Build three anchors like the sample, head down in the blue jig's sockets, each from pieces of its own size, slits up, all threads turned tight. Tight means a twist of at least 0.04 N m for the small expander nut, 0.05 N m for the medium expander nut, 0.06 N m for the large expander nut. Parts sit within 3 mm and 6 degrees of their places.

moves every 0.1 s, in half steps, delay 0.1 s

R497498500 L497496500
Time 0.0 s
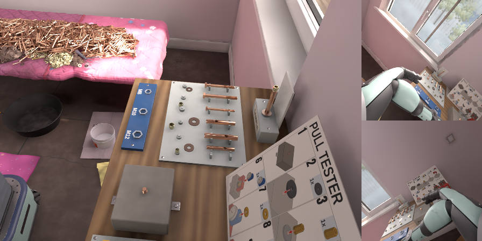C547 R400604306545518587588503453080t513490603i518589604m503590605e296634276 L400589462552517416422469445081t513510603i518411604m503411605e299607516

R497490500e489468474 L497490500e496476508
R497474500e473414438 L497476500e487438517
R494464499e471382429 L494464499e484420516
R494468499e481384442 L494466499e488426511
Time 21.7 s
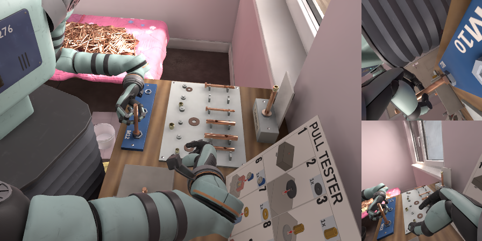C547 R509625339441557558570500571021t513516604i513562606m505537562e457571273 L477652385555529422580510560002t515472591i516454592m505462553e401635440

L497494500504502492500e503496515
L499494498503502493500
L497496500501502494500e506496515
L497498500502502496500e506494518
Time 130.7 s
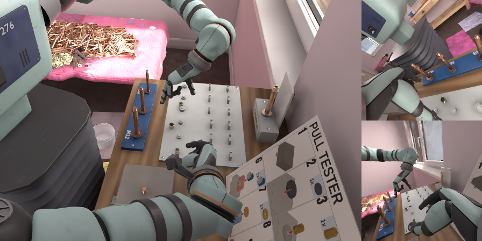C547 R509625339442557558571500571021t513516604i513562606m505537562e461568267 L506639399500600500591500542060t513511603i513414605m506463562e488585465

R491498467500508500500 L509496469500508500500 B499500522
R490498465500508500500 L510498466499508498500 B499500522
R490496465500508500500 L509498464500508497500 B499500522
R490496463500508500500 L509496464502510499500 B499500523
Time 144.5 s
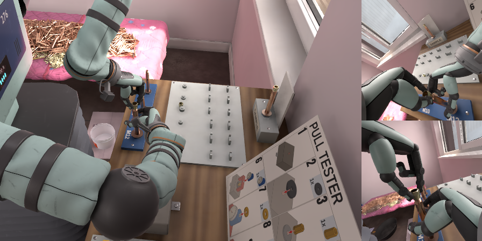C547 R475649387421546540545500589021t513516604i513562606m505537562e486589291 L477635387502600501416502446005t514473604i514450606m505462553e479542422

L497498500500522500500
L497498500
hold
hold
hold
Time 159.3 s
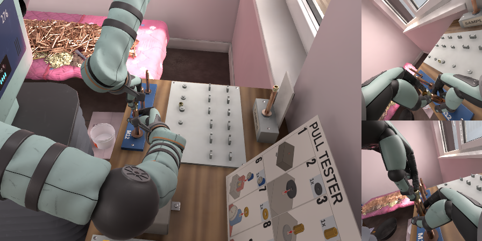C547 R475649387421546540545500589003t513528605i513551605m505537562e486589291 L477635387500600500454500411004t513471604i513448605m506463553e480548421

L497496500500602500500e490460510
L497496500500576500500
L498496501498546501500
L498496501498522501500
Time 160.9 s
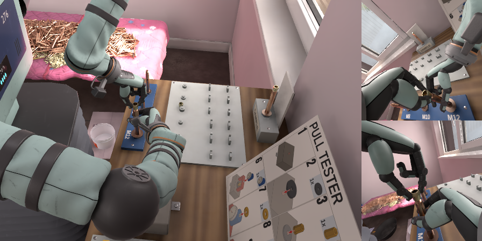C547 R475649387421546540545500589003t513528605i513551605m505537562e487589291 L477635387499600500411500454004t513471604i513448605m506463553e478541424

L497496500500486500500i500499500
L497496500500480500500t500501500i500498500
L498496501500462500500t500501500i500498500
L498498501500440500500t500502500i500498500
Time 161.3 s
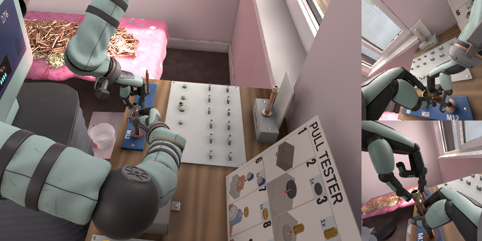C547 R475649387421546540545500589003t513528605i513551605m505537562e487589291 L477635387500600500418500442007t513473604i513446605m506463553e479543423

L498498501500420500500
L498498501500406500500t500502500i500500499
L498498501500402500500i500501500
L498498501500402500500t500501500m500500501e510554517
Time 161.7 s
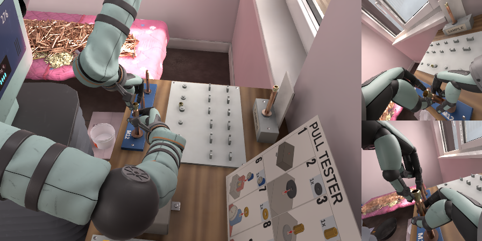C547 R475649387421546540545500589003t513528605i513551605m505537562e487589291 L477635387500600499469499405010t513476604i514445605m506463553e481551423

L496498501500402500500t501502500m500500502
L497498502500402500500t500502500i499499500m500501505
L497498502500402500500i499498500m500500505
L498498501500402500500t500501500m500500505e498566556
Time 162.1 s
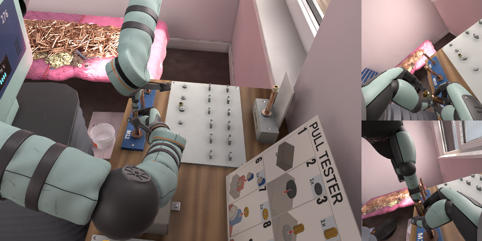C547 R475649387421546540545500589003t513528605i513551605m505537562e486589291 L477635387500600500543500410011t513477604i513445605m506463556e482563431

L498498501500402500500
L497498502500402500500
L497498500500400500500m499500502
L497500500500400500500
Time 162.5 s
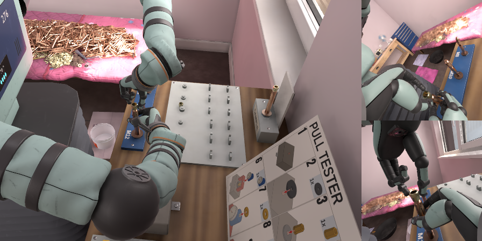C547 R475649387421546540545500589003t513528605i513551605m505537562e486589291 L477635387500600500593500464013t513478604i513443605m506463560e479578445

L498500501500402500500
L498498501500402500500m500500501
L497498500500402500500m500500501e445572564
L497498500500400500500
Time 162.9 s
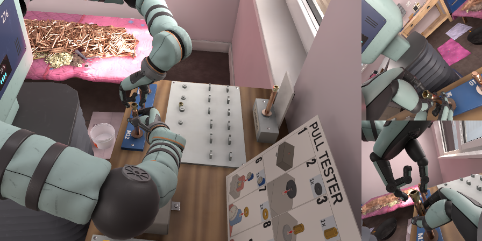C547 R475649387421546540545500589003t513528605i513551605m505537562e486589291 L477635386500600500593500537013t513478604i513443605m505463561e469594460

L497498500500400500500
L497498500500400500500
L497498500500400500500e435556537
L497498500500404500500
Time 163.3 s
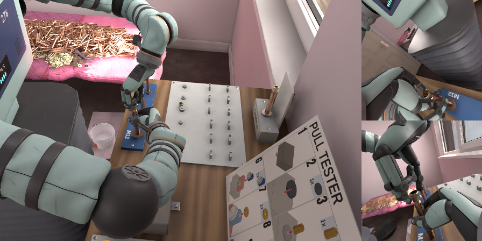C547 R475649388421546540545500589003t513528605i513551605m505537562e486589291 L477635387501600500541500591013t513478604i513443605m505463562e455606471

L499496498498428501500
R499496498 L499496498498454501500
L499498498500478500500
L497498500500494500500
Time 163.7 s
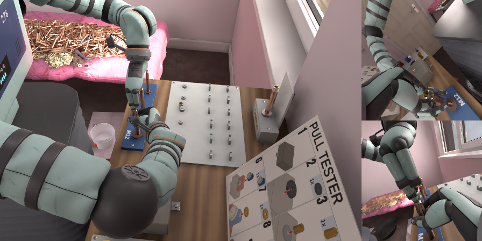C547 R475649387421546540545500589003t513528605i513551605m505537562e486589291 L477635387500600500494500600013t513478604i513443605m505463562e448612473

R499498498
hold
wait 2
L498498497
hold
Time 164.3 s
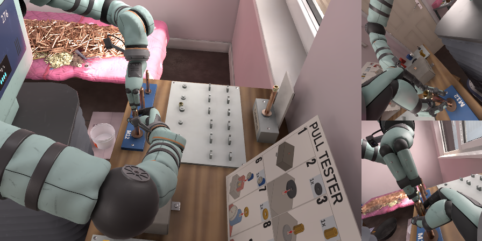C547 R475649387421546540545500589003t513528605i513551605m505537562e486589291 L477635386500600500494500600013t513478604i513443605m505463562e448612473

hold
L497498500
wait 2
L498498497500504500500t500495500i500505500
L498498497500510500500
L497498500502512499500i500505500
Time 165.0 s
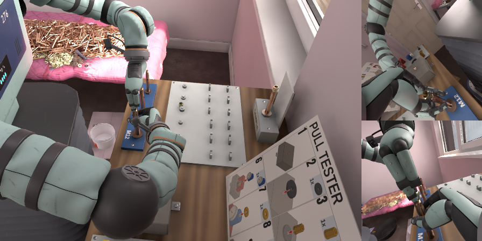C547 R475649387421546540545500589003t513528605i513551605m505537562e486589291 L477635386500600500496500600009t513476604i513445605m505463562e449611473

L497498500500512500500t500496500i501505500
L497498500500514500500t500501500i501505500
L497496500500520500500t500496499i501504499
L497498500500536500500t501491497i501507497m500500498
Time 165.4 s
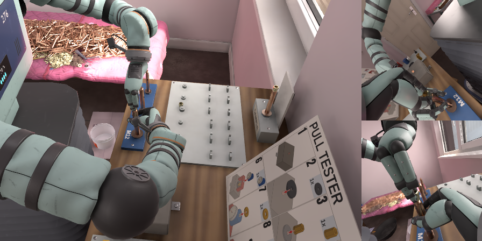C547 R475649387421546540545500589003t513528605i513551605m505537562e486589291 L477635386500600500507500600006t513475605i513449606m505463562e451610472

L499498498500556500500t501486496i501510496m500500497
L499498498500578500500
L497498500502592499500i502511496m500500497
L497496500502596499500
